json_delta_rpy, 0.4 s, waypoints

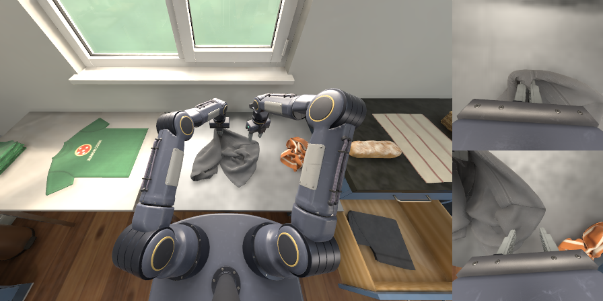R 571 -157 481, 0 0 -100, 41 -91 0, 50. L 672 36 407, 14 0 -99, 0 -100 0, 6. Base. Head 0 55. Camera 47 -1 1110, 57 0 -82, 0 -100 0

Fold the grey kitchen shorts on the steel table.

{"right": {"position": {"x": -17.4, "y": 23.8, "z": 5.9}, "rotation": {"roll": 0.0, "pitch": 0.1, "yaw": -4.3}}, "left": {"position": {"x": -0.1, "y": 0.5, "z": 0.1}, "grip": 0.07}, "head": {"pan": -0.1, "tilt": 0.0}}
